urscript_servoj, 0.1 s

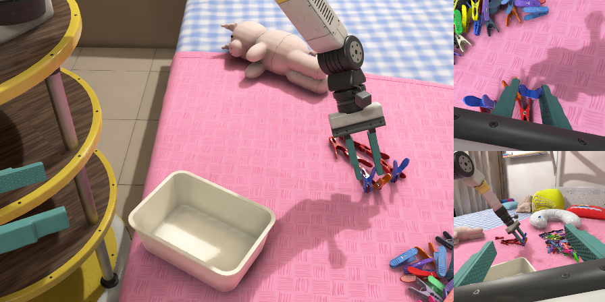R joints 32 59 12 121 77 67 -12, 516 -13 881, 23 97 -7, 95 -21 22, 110. L joints 55 86 1 49 49 35 36, 611 625 567, 55 -13 -83, -64 -70 -31, 33. Camera 952 -124 1298, -55 51 -66, 68 73 0
servoj([0.5500, 1.0339, 0.2089, 2.1035, 1.3456, 1.1723, -0.2052]) # right
rq_move(0) # right
servoj([0.9655, 1.4958, 0.0231, 0.8548, 0.8476, 0.6096, 0.6300]) # left
rq_move(178) # left

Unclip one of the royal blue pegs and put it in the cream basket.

servoj([0.9754, 1.4784, 0.0405, 0.9028, 0.8565, 0.5840, 0.5987]) # left
rq_move(201) # left
